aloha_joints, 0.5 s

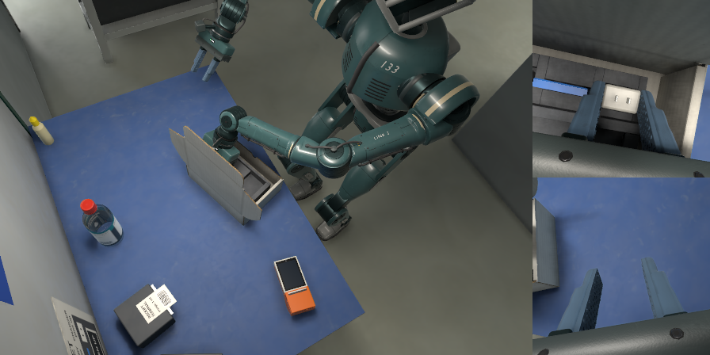R joints 45 86 -47 127 -114 53 32, 461 -327 183, 64 17 -75, 25 -97 0, 40. L joints 77 -9 -95 56 -128 77 87, 576 -79 47, 46 12 -88, 25 -97 0, 33. Torso joints 380. Base. Camera 828 443 1136, -32 -34 -89, -83 55 9
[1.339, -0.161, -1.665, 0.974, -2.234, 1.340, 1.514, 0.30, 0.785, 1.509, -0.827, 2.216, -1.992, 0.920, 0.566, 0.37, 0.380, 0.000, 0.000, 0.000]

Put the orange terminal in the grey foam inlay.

[1.339, -0.164, -1.664, 0.968, -2.234, 1.343, 1.520, 0.44, 0.785, 1.509, -0.827, 2.217, -1.992, 0.920, 0.566, 0.37, 0.380, 0.000, 0.000, 0.000]
